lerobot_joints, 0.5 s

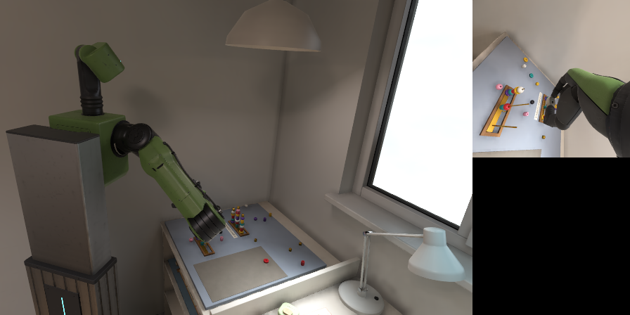R joints -39 52 141 -56 14, 334 -300 956, 26 -42 -87, 89 45 5, 9, tips 17 29 107, 18 62 108, 7 44 68, -10 41 60. Torso joints 795. Base. Camera -731 -674 1624, 92 22 -33, 25 -97 7
{"j1.pos": -38.8, "j2.pos": 51.8, "j3.pos": 141.5, "j4.pos": -56.4, "j5.pos": 14.1, "grip.pos": 9, "thumb_x.pos": 16.8, "thumb_y.pos": 29.3, "thumb_z.pos": 106.8, "index_x.pos": 18.2, "index_y.pos": 62.2, "index_z.pos": 108.4, "middle_x.pos": 6.5, "middle_y.pos": 43.8, "middle_z.pos": 67.9, "ring_x.pos": -9.7, "ring_y.pos": 41.5, "ring_z.pos": 60.4, "t1.pos": 794.7, "forward.pos": 0.0, "left.pos": 0.0, "turn_left.pos": 0.0}

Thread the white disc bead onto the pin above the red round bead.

{"j1.pos": -36.7, "j2.pos": 45.6, "j3.pos": 140.1, "j4.pos": -57.9, "j5.pos": 11.1, "grip.pos": 6, "thumb_x.pos": 17.2, "thumb_y.pos": 30.7, "thumb_z.pos": 106.0, "index_x.pos": 18.9, "index_y.pos": 58.9, "index_z.pos": 106.6, "middle_x.pos": 6.5, "middle_y.pos": 43.8, "middle_z.pos": 68.0, "ring_x.pos": -9.8, "ring_y.pos": 41.4, "ring_z.pos": 60.0, "t1.pos": 794.6, "forward.pos": 0.0, "left.pos": 0.0, "turn_left.pos": 0.0}
